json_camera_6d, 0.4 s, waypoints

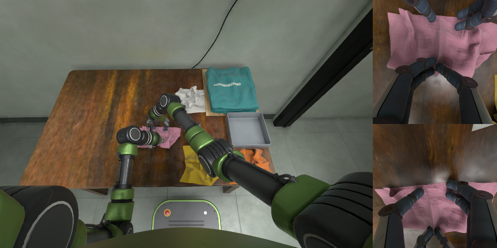R -153 19 958, -4 54 84, 100 2 3, 41, tips 0 -29 145, 12 29 146, -12 27 146. L -165 92 889, -5 20 98, 100 1 5, 0, tips 0 11 146, 12 -6 147, -12 -6 147. Base. Head 0 60. Camera 859, 0 -50 -87
{"right": {"position": [-0.153, 0.019, 0.958], "rotation": [0.001, -0.845, 0.535, 0.999, 0.021, 0.031], "gripper": 0.041, "thumb": [0.000, -0.029, 0.145], "index": [0.012, 0.029, 0.146], "middle": [-0.012, 0.027, 0.146]}, "left": {"position": [-0.165, 0.092, 0.889], "rotation": [0.003, -0.979, 0.202, 0.999, 0.014, 0.053], "gripper": 0.000, "thumb": [0.000, 0.011, 0.146], "index": [0.012, -0.006, 0.147], "middle": [-0.012, -0.006, 0.147]}, "base": [0.000, 0.000, 0.000], "head": [-0.001, 1.049]}

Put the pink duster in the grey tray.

{"right": {"position": [-0.146, 0.019, 0.959], "rotation": [0.000, -0.847, 0.532, 1.000, 0.014, 0.023], "gripper": 0.042, "thumb": [0.000, -0.029, 0.145], "index": [0.012, 0.030, 0.147], "middle": [-0.012, 0.028, 0.147]}, "left": {"position": [-0.165, 0.092, 0.889], "rotation": [0.003, -0.979, 0.202, 0.999, 0.014, 0.053], "gripper": 0.000, "thumb": [0.000, 0.001, 0.143], "index": [0.012, 0.000, 0.145], "middle": [-0.012, 0.000, 0.145]}, "base": [0.000, 0.000, 0.000], "head": [0.002, 1.049]}
